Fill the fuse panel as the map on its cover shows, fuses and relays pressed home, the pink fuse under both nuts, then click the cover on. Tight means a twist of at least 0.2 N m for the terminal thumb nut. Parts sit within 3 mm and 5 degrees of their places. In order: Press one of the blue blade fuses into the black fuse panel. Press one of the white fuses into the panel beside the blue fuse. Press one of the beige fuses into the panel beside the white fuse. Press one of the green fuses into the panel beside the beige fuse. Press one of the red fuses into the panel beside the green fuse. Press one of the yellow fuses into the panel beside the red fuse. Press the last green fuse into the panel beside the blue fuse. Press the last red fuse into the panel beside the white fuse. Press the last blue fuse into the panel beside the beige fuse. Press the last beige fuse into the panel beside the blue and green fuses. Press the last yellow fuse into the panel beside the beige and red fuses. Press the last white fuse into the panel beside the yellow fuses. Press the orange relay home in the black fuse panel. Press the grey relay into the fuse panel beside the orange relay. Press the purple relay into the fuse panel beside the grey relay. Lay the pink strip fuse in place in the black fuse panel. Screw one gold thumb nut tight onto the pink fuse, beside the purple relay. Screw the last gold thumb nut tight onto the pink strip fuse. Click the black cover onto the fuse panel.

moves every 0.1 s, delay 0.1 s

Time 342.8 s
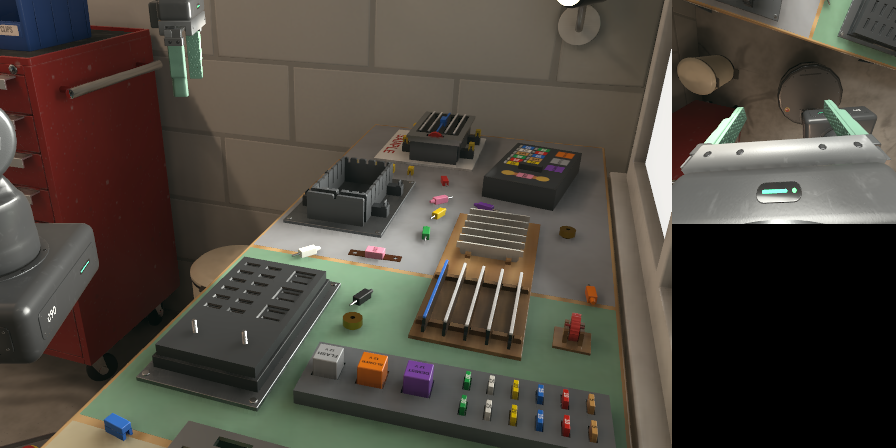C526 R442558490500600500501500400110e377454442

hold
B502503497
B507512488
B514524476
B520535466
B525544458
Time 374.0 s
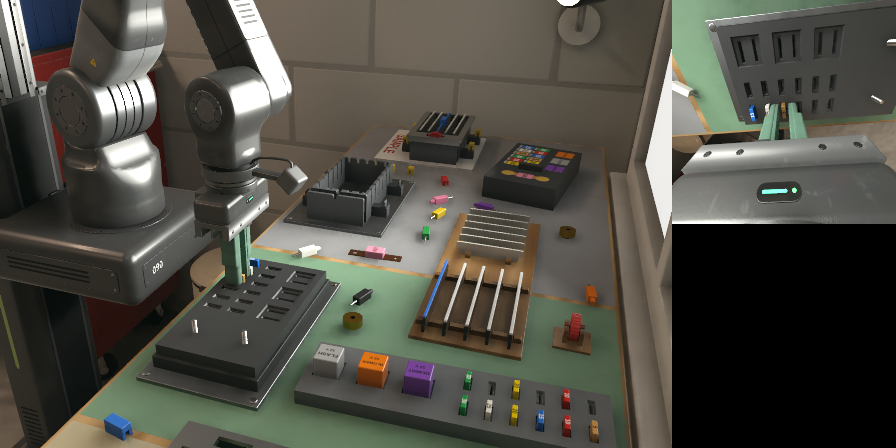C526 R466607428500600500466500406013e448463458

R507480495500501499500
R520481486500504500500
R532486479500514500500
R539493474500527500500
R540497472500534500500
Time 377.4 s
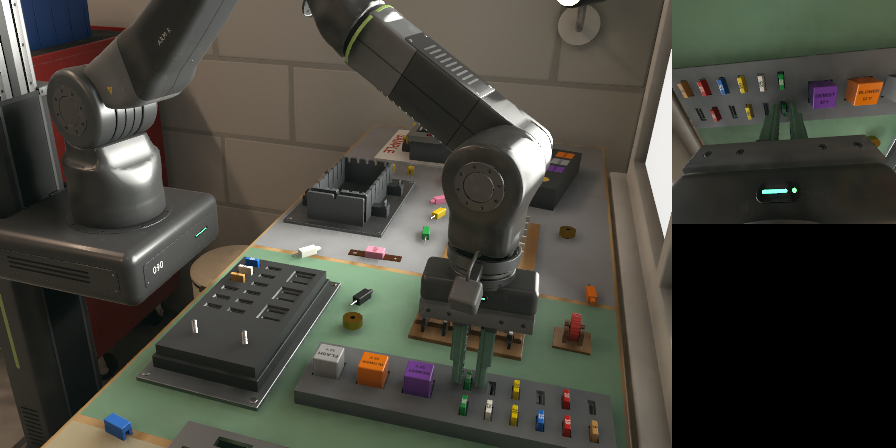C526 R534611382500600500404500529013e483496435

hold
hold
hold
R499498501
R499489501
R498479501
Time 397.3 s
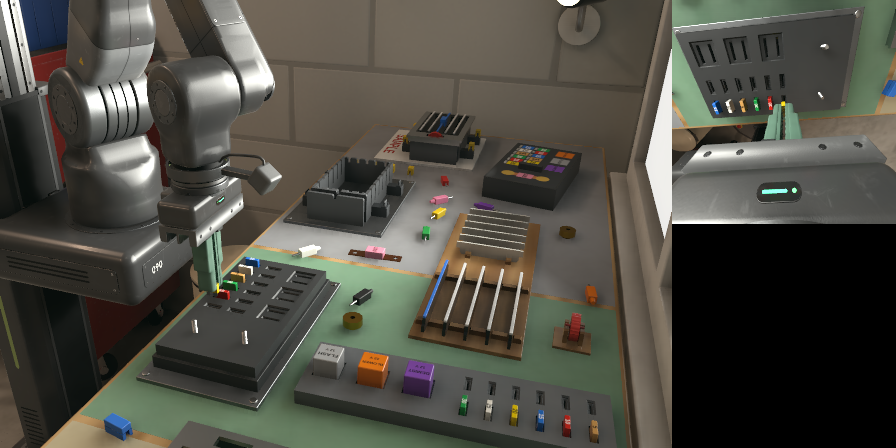C526 R460602413501600500467500406004e441462453

hold
hold
R500502501
R500504500
R500506500
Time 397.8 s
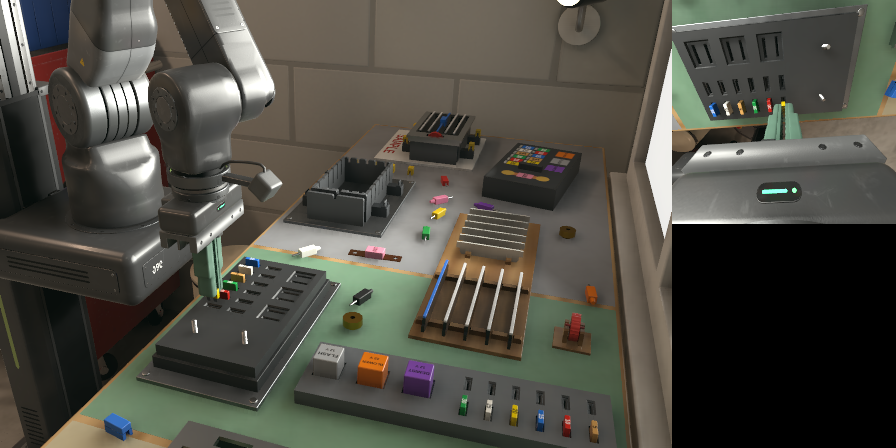C526 R460603413500600500467500406004e442463452

R500508500
R500513501
R500516501
R499516501500500501500
hold
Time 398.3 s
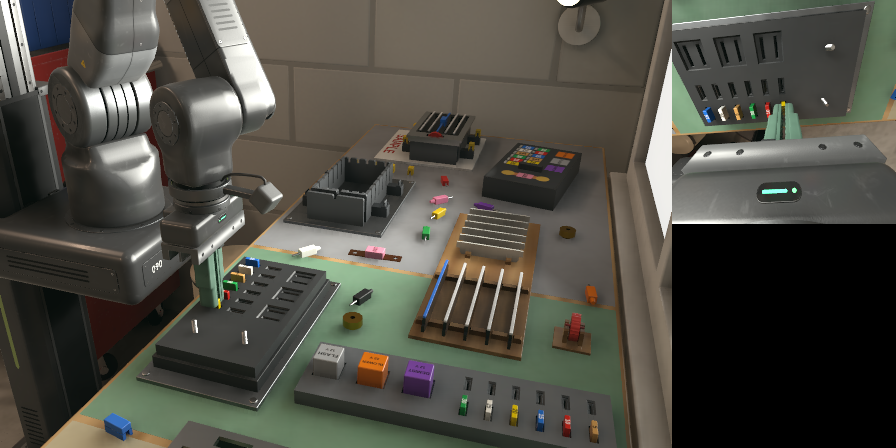C526 R460607413501600500467500406004e445465449

R499507501
R499501501
R499499501
hold
hold
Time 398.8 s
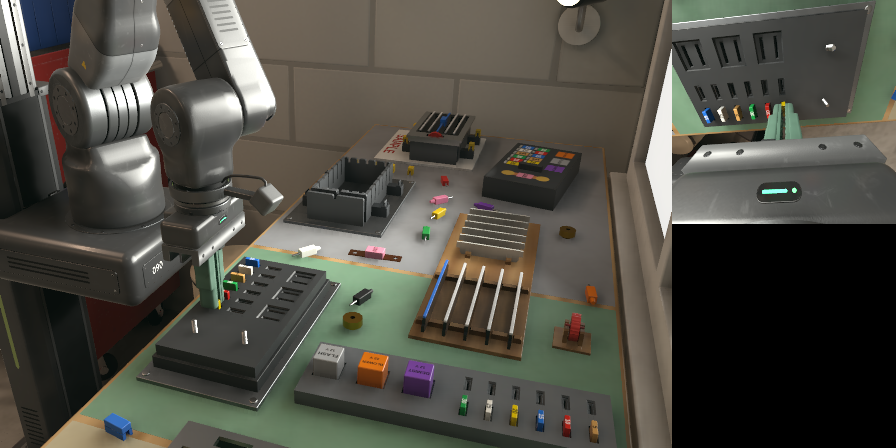C526 R460607413500600500467500406004e445465449

R499499501500500501510
R499499501500500501509
hold
hold
R500497500500500500500
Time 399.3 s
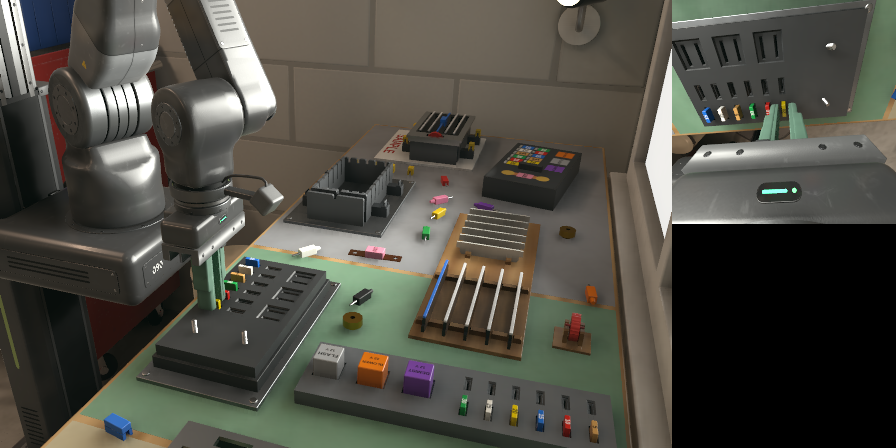C526 R460607413500600500467500406013e445465449

R500488500
R503479499500501500500
R518479491500507500500
R534485481500515500500
R544492475500526500500
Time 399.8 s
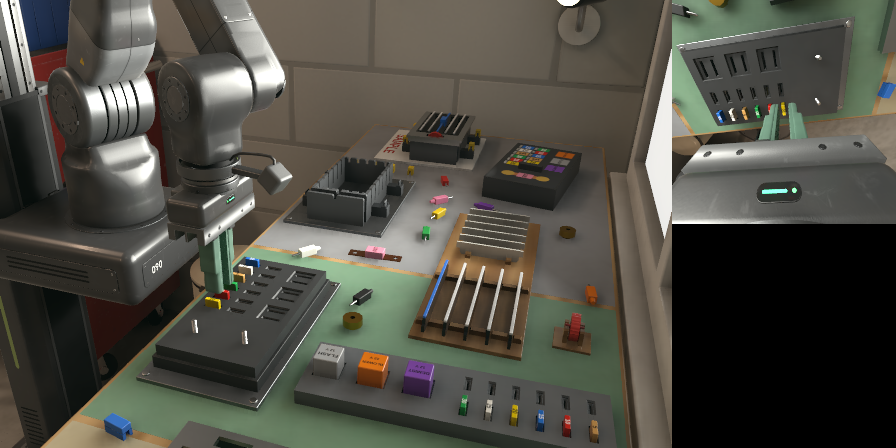C526 R466599410500600500460500408013e441462453

R547496473500534500500
R549498473500535500500
R549500473500533500500
R548500473500531499500
R547500473500530499500
